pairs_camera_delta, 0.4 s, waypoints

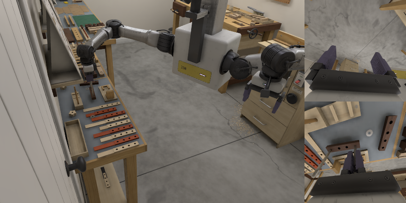R -371 -134 1333, -3 81 59, -34 -56 75, 7. L 390 3 810, -2 81 59, -76 -40 52, 94. Base. Camera 784, 2 -81 -59

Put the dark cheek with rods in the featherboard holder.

R: position x=+42 y=-53 z=+9 rotation rx=-0.2 ry=+0.6 rz=+0.5 grip=-7 | L: position x=+0 y=+0 z=+0 | base forward=+1 left=-1 turn_left=+0.0
